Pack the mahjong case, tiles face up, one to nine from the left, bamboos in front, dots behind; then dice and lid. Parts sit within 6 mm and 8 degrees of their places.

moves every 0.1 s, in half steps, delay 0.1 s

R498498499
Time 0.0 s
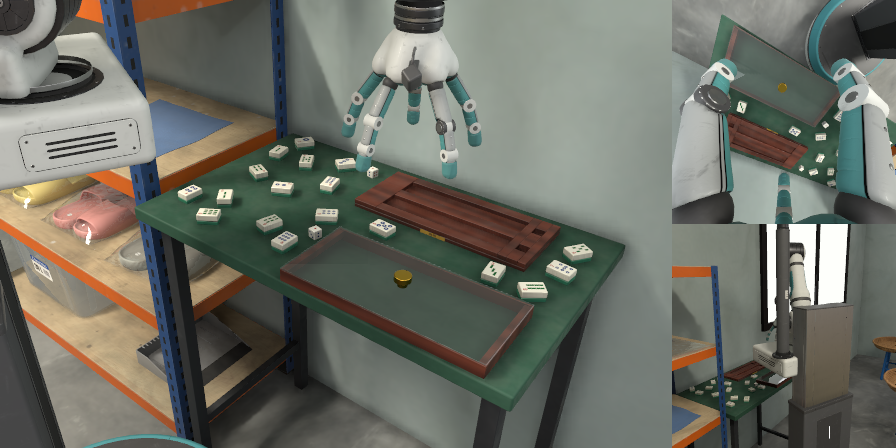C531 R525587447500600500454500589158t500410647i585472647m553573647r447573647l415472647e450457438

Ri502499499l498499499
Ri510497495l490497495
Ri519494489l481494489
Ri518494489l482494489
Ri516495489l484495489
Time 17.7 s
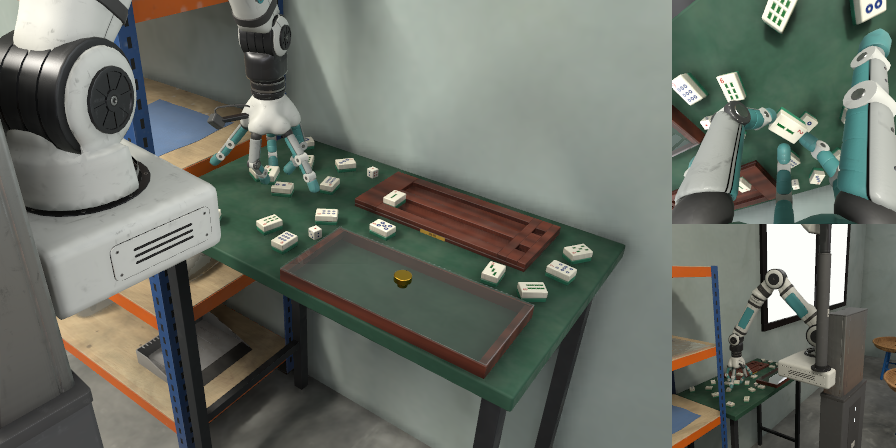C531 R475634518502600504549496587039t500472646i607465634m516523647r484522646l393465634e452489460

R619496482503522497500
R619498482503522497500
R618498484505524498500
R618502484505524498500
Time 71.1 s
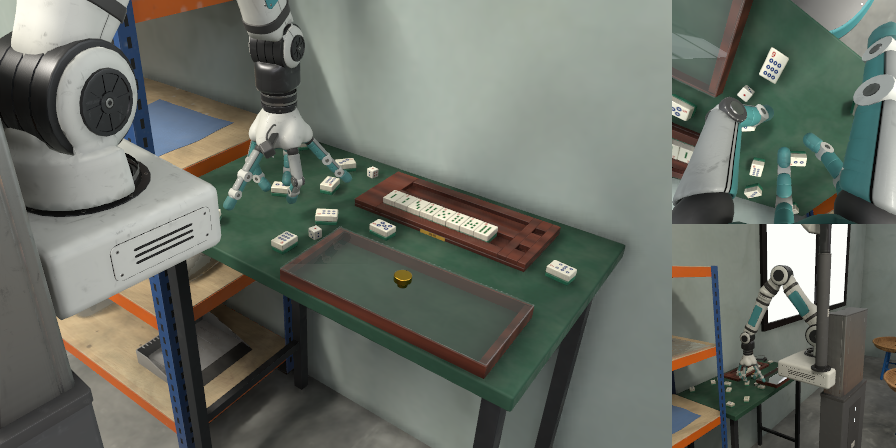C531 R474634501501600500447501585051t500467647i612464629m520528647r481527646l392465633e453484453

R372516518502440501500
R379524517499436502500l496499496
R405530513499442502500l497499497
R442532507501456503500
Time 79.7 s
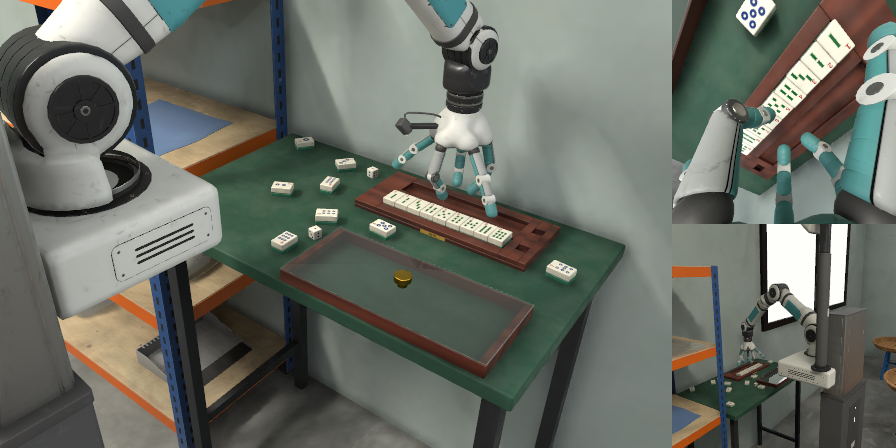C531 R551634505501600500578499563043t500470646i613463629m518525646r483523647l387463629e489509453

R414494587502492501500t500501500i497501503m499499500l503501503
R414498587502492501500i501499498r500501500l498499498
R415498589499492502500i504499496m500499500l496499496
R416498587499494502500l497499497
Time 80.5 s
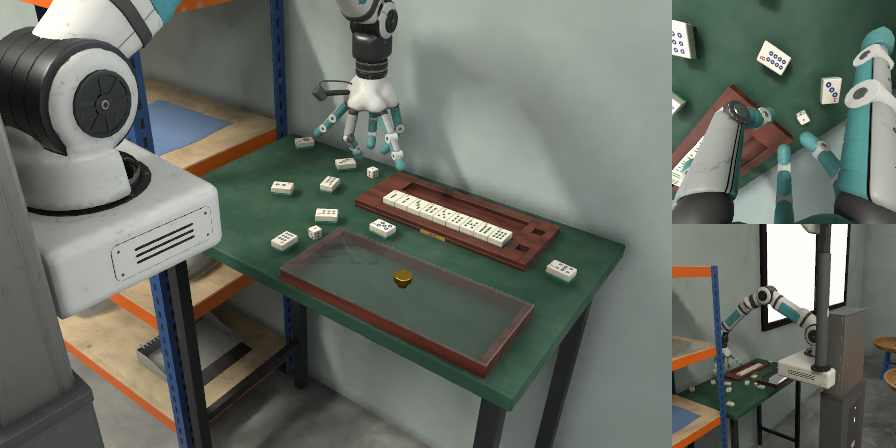C531 R515633543501600500571500571042t500471646i610464632m517523646r483524647l387464629e472511471

R416500586502492501500
R416504586499492502500
R416506586500492500500
R417512584502492501500i503499497
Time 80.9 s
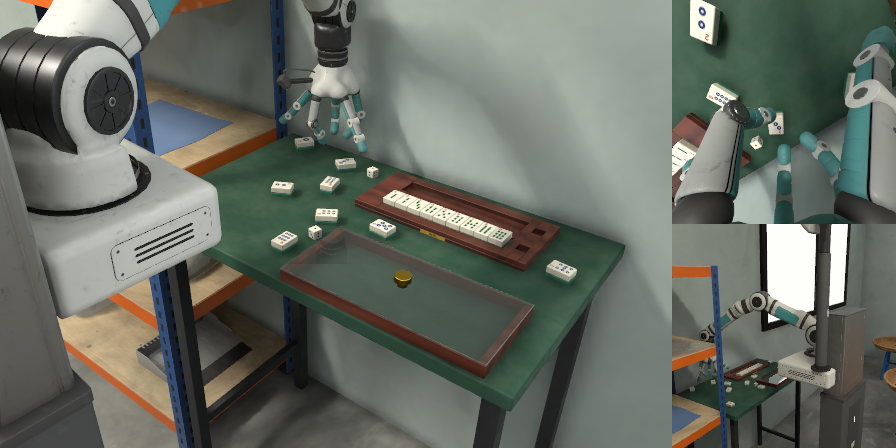C531 R497634563500600499567500575042t500471646i610464632m517523646r483524647l387464629e463518481

R425516576502492501500
R449520552502492501500i504499496
R470520528502494501500
R489510510
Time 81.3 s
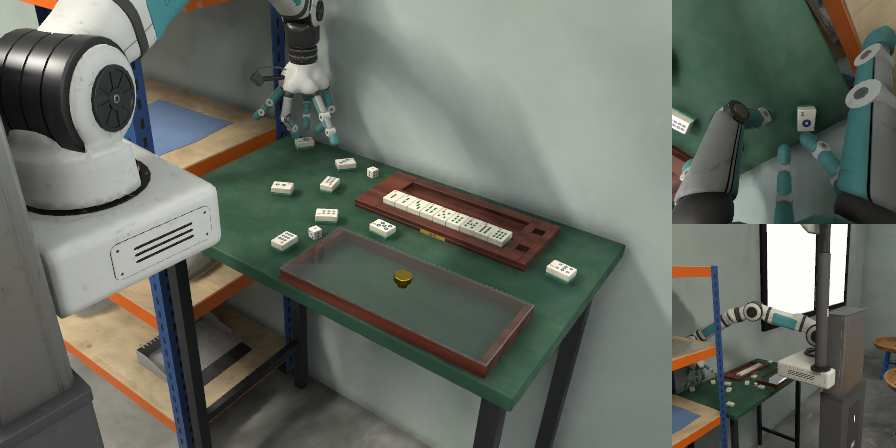C531 R483638577500600499562500578042t500471646i611464631m517523646r483524647l387464629e456530489

hold
hold
hold
hold
hold
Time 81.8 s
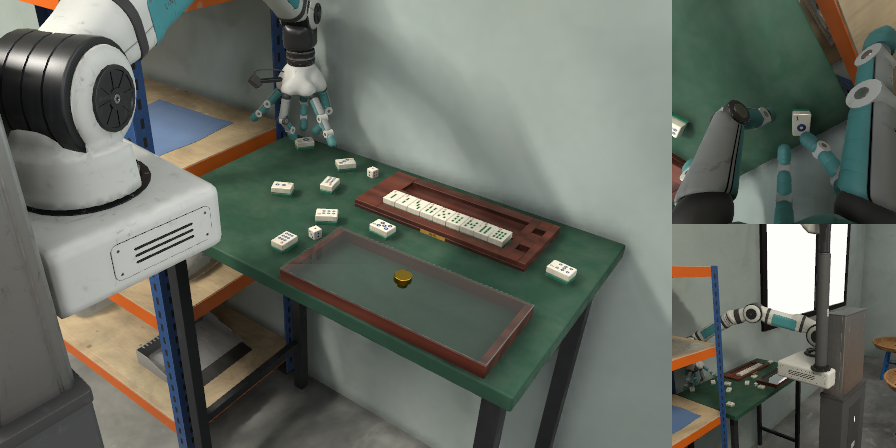C531 R482639578500600500562500579042t500471646i611464631m517523646r483524647l387464629e455532489

R502498496
R502498495
hold
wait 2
R499514497
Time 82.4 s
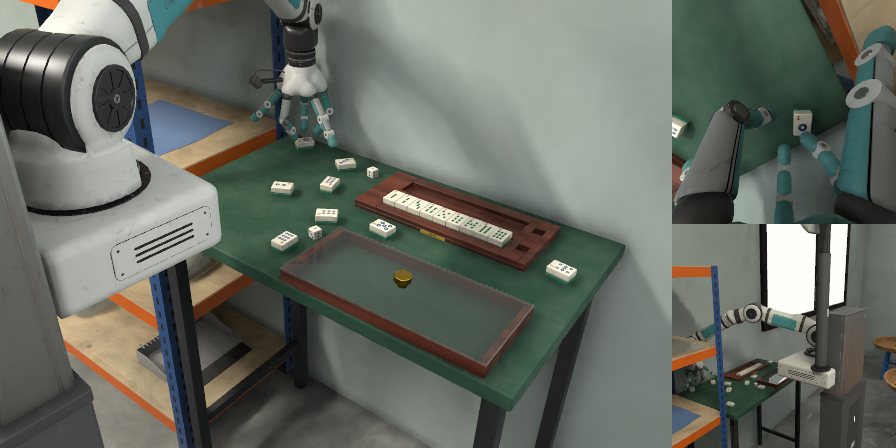C531 R482639577500600500562500579042t500471646i611464631m517523646r483524647l387464629e456532489

R499530497
R499530497
R501516498
hold
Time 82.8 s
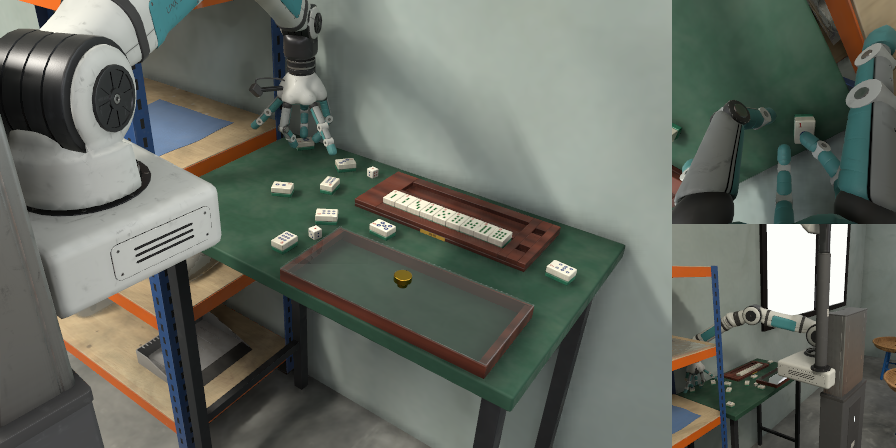C531 R482644578500600500562500579042t500471646i611464631m517523646r483524647l387464629e456535490

R500500496
R496500489
R490500483m500501501
R481500474
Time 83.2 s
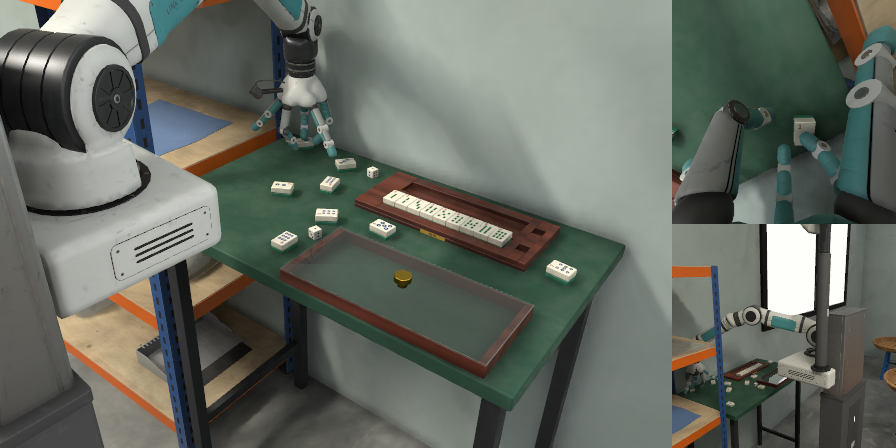C531 R482645577500600500562500579041t500471646i611464631m517523646r483524647l387464629e456535490

R474500465
R468502458
R467502455
R467502455
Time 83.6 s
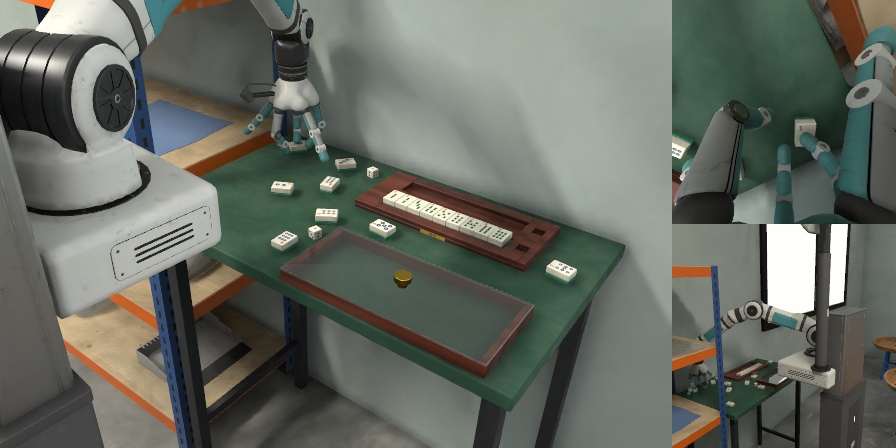C531 R478645571500600501562499579042t500471646i611464631m516524647r483524647l387464629e454526488

R470502458
R477502468m501499501
R485502478m502499501
R492502488
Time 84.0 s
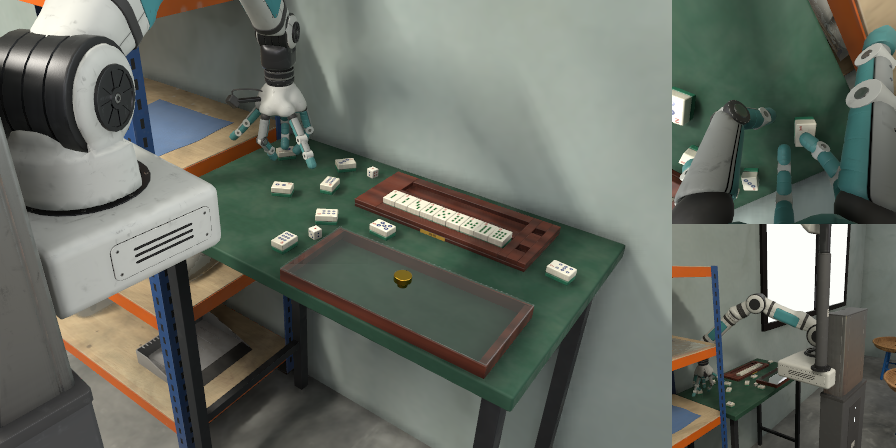C531 R472645564500600501562499579042t500471646i611464631m516524647r483524647l387464629e451519485

hold
hold
hold
R498488495498494499500t500496500m504503500r498503500
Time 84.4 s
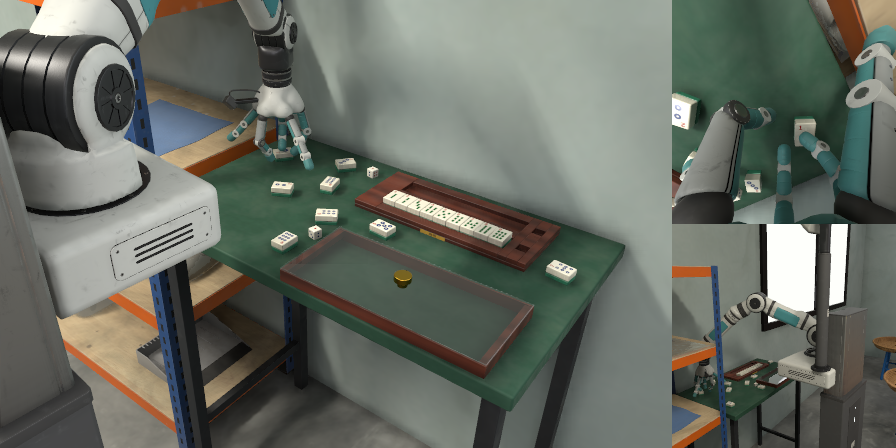C531 R471645563500600501562499579041t500471646i611464631m516523647r483524647l387464629e451518485

R498476495498486499500t500495500m506505500r497504500
R497472497500460500500m504505500
R493478495499432502500m501503500r498502500
R492484494500418500500m499501500
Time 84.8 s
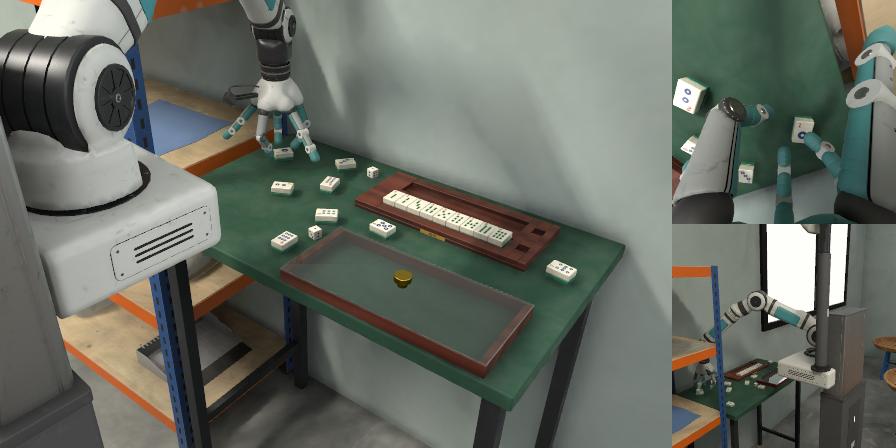C531 R470641562500600500544500590051t500467646i611464631m521527647r481527647l387464629e450516484

R489490495500414500500
R489494495500410500500
R489494495500410500500
R492496499500412500500
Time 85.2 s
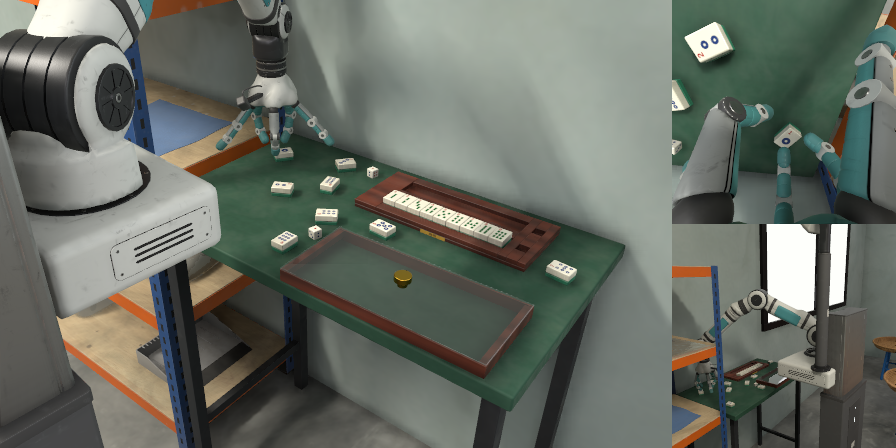C531 R468640562500600500481500598052t500466646i611464631m520528647r480528647l387464629e449514483

R493496501500412500500
R498498505500410500500
R500498509500410500500
R504498515500412500500
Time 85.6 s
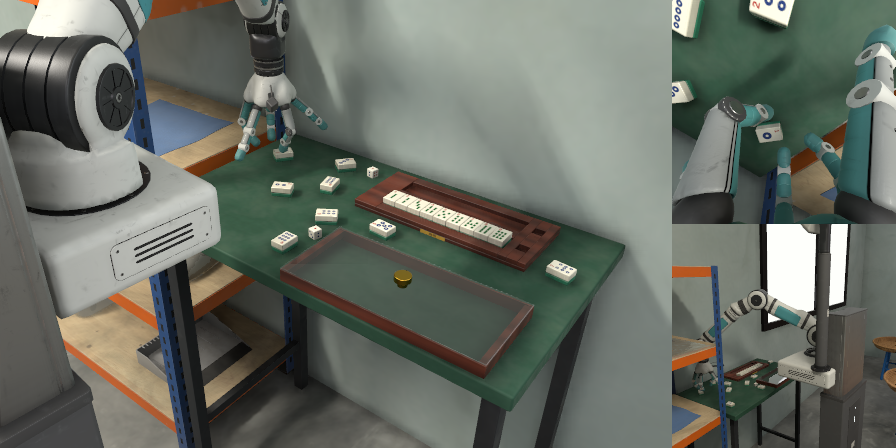C531 R467639563500600500425500566052t500466646i611464631m520528647r480528647l387464629e449514483

R506498520500412500500
R510500526501414498500
R515502531501422498500
R514510528500452500500
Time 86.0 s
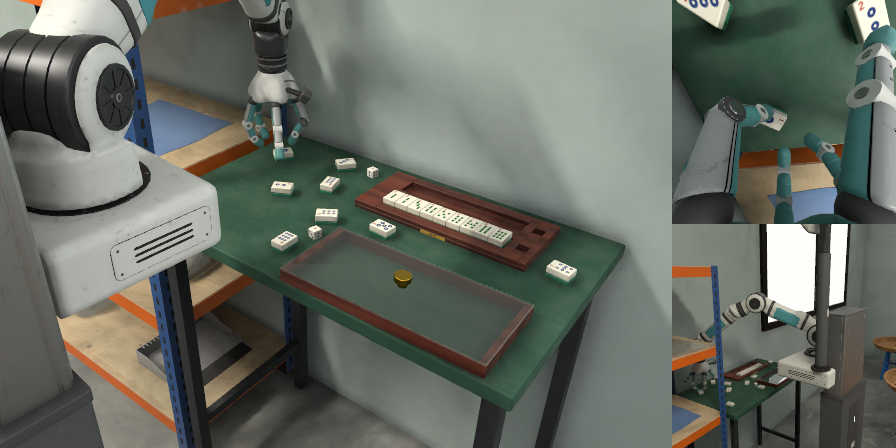C531 R469640568500600500400500508052t500466646i611464631m520528647r480528647l387464629e449518486

R512516523500482500500
R508512512
hold
hold
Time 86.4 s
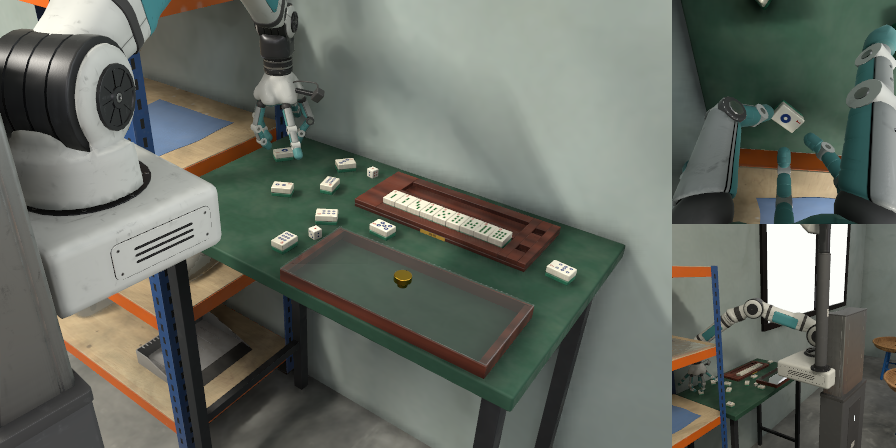C531 R471643573500600499400500493052t500466646i611464631m520528647r480528647l387464629e450525488

R499496497502500501500
R499498497
hold
R500500496
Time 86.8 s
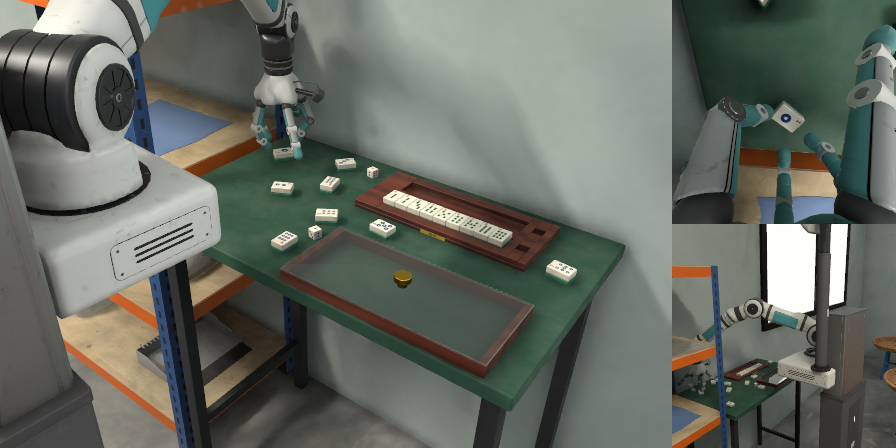C531 R471642573500600500400500493052t500466646i611464631m520528647r480528647l387464629e450525488

R499510497
R501520498
R501524498
R501518498t500501500i502499498m499498500r501498500
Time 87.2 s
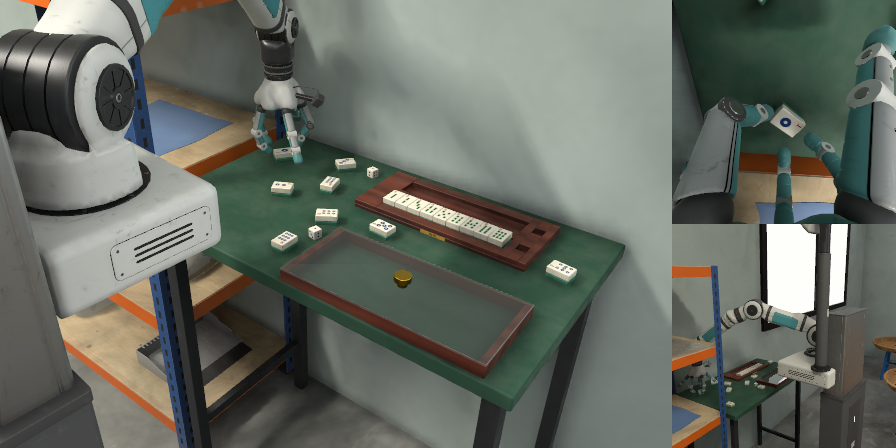C531 R471646573500600500400500493052t500466646i611464631m520528647r480528647l387464629e451527489

R499510497t500505500m497496500r503496500
Rm497496500r503496500
Rt500505500m497496500r503496500
Rt500501499m499498499r501498499l501500500
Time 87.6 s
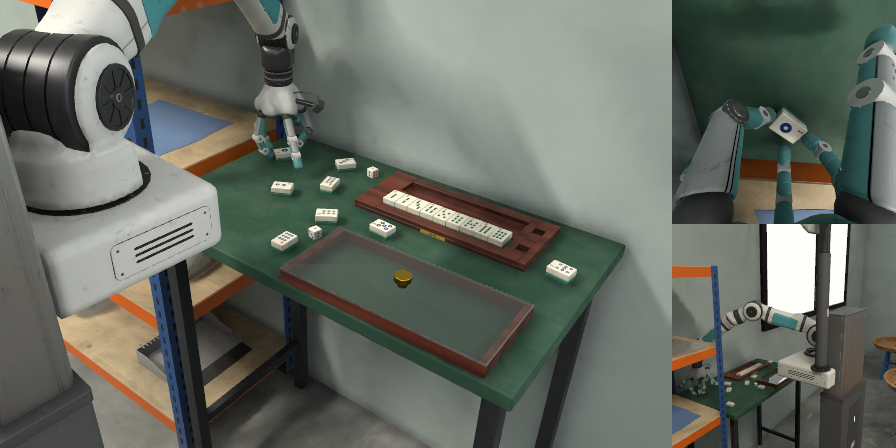C531 R471648572500600500400500493043t500471646i611464631m518525647r482524647l387464629e451529490

Rt500501499i499500500m499498499r501498499l503501502
R501494498t500502499i499500501m499498499r501499499l503501503
R501478498t500502500r501499500
R504460491i501500499l502501502
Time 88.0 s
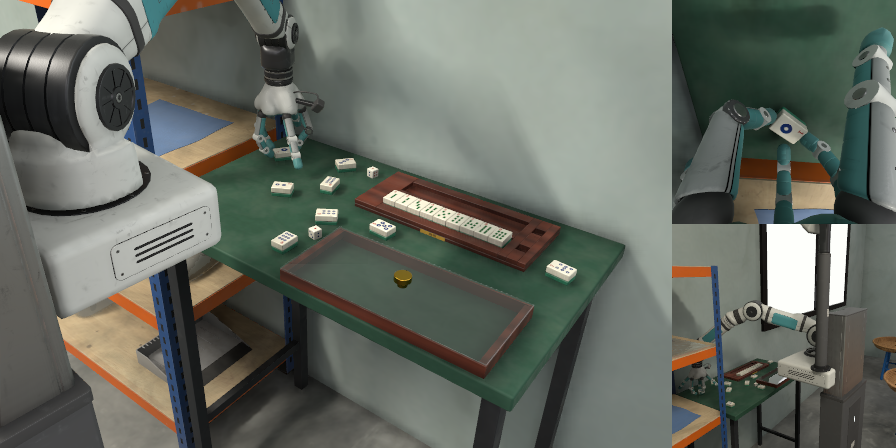C531 R471647573500600500400500493040t500472646i609464633m517523646r484522646l390464631e451528490

R521444461500504500500l503501502
R543440427500512500500
R563450406503542499500i498500501l501500501
R574470397503572499500i497501502
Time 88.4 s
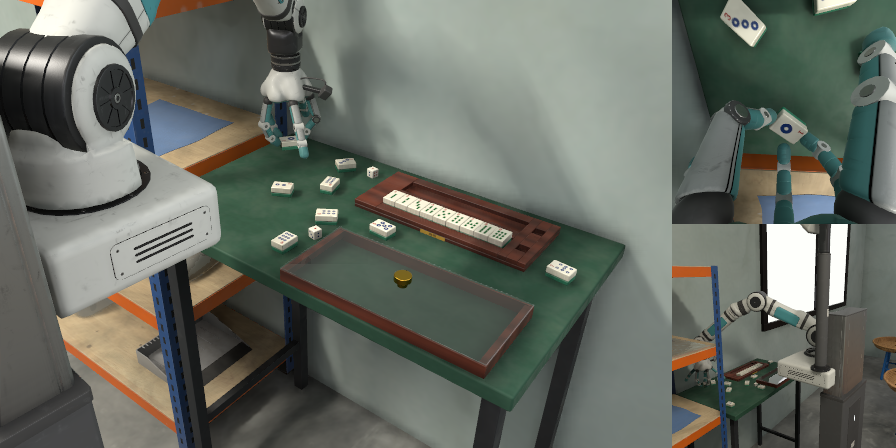C531 R477637563500600501400500501039t500472646i610464632m517523646r484521646l393465634e452517484

R579486404503590499500
R582492414503594499500
R585496426504594500500
R589498436506594501500
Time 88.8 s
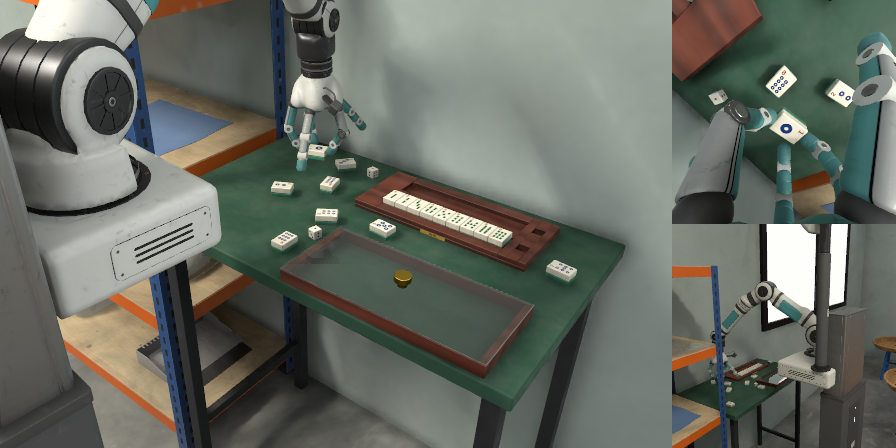C531 R494634544502600503421500562039t500472646i607465634m517523646r484521646l393465634e460504473

R593498447506596501500
R594498456505596502500
R596498466505594502500
R596500470507594503500
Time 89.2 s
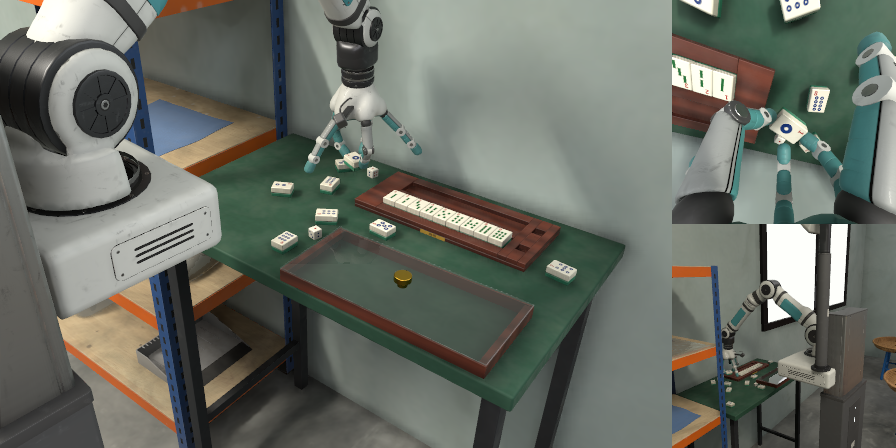C531 R514634534504600506480495598039t500472646i607465634m517523646r484521646l393465634e469503467

R594504476508594501500
R589506480508594501500
R576512485509592504500m499499500
R562516488509584504500
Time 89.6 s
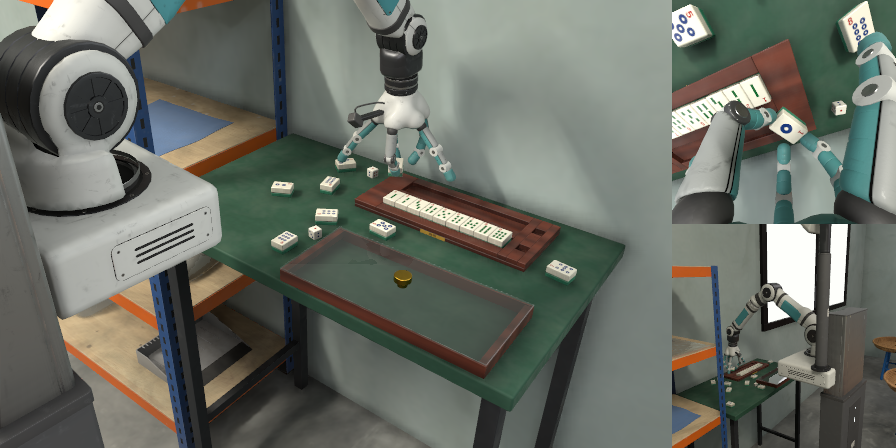C531 R534635529506599508548490587039t500472646i607465634m517523646r484521646l393465634e478507464

R537518490507562503500
R516516494504536502500
R505506498503516499500m499498499
hold
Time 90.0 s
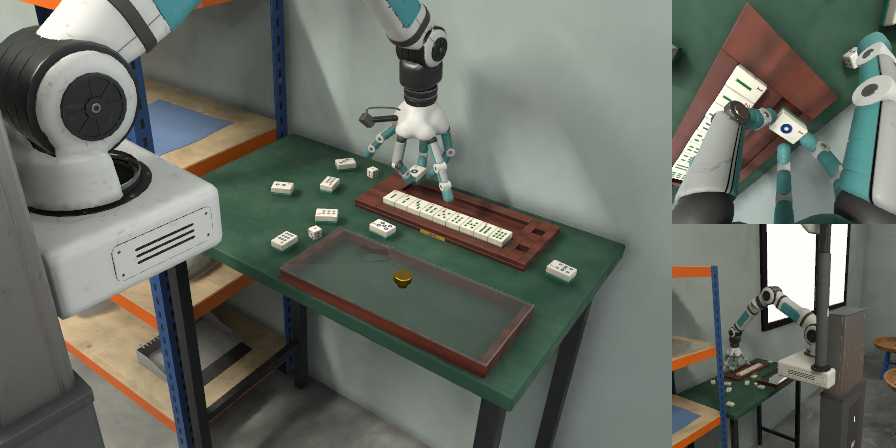C531 R541639528507599509578489562039t500472646i607465634m517524647r484521646l393465634e483512464

R499498497
hold
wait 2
R498508499
R496518498
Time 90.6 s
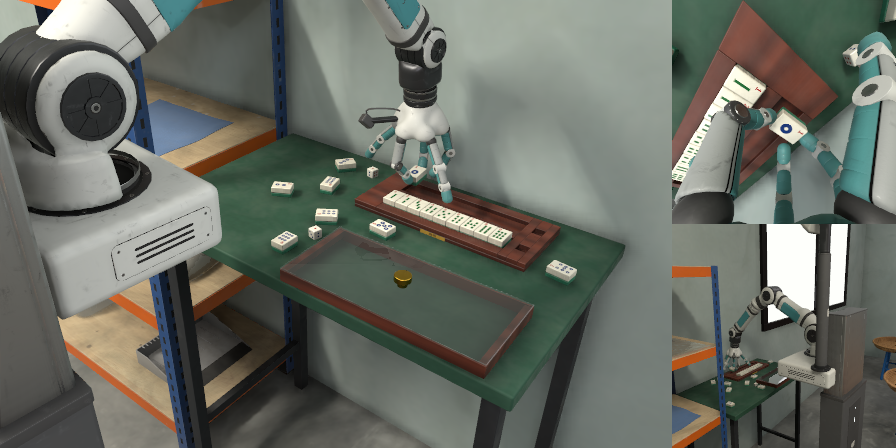C531 R541639528508599510578488561039t500472646i607465634m517523646r484521646l393465634e483512464

R497520497
R499514497
R498508495
R496502494499500502500
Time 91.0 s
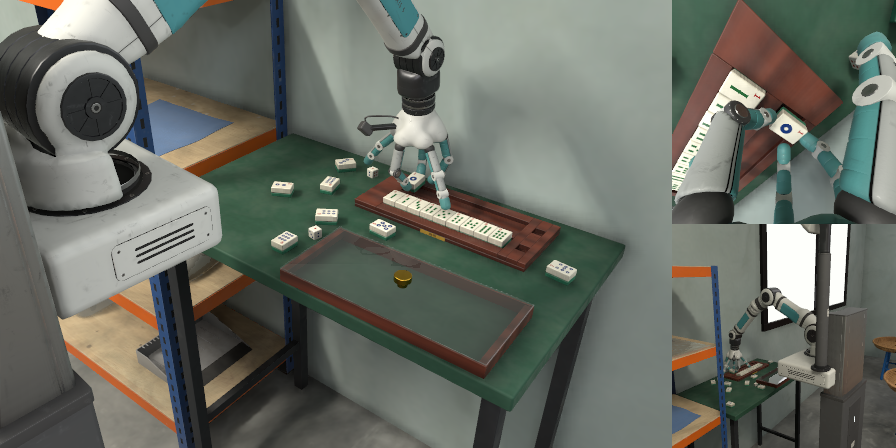C531 R541643528508599509578488561039t500472646i607465634m517523646r484521646l393465634e483514465

R499502497493500506500
R502506501487500510500m500499500
R500508504487500510500
R500506504490500507500t500499500m500499500
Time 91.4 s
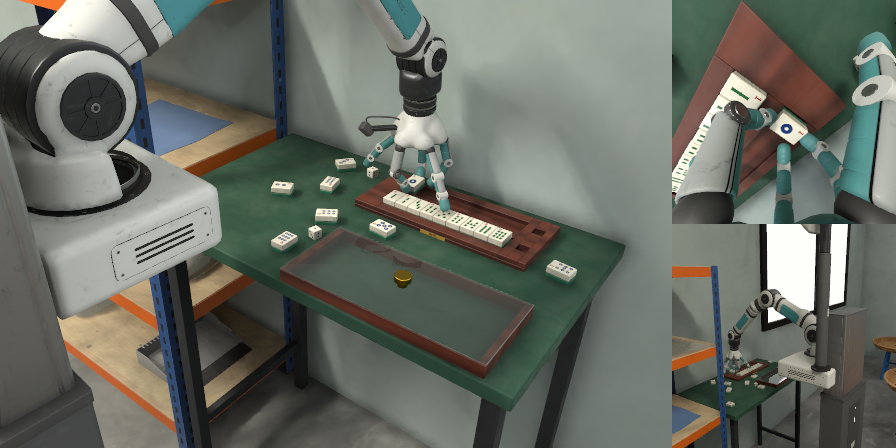C531 R540645528504600505579494561039t500472646i607465634m517524647r484521646l393465634e484517466

R499502502496500505500m501500500r499501500
Rt500498500m501501500
Rt500498500r499502500
Rt500496500m503503500r498503500
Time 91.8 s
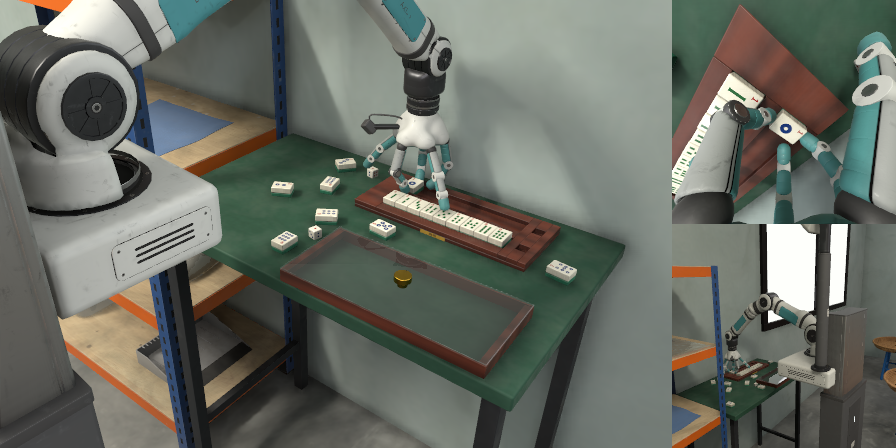C531 R540646529500600500579500562041t500471646i607465634m517524647r484522646l393465634e485521468

Rm504504500r498503500
Rt500497500m504505500
R500498500t500498500
R500500500m502503500r499501500
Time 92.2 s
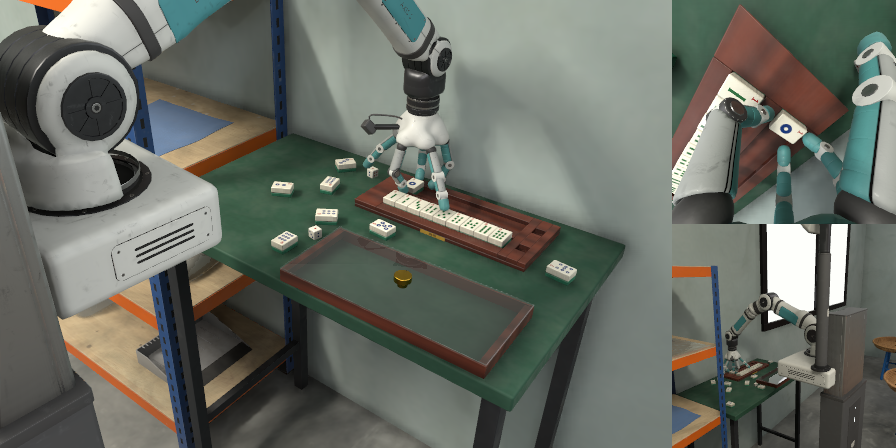C531 R540646529500600500579500562049t500468646i607465634m520528646r482525646l393465634e485521468

Rm500501500
Rm499499500
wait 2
R499482497500502500500i506498495m499498501r499502501l494498495
R490464498500510500500t500501500i505498497m500499500r500501500l496499496
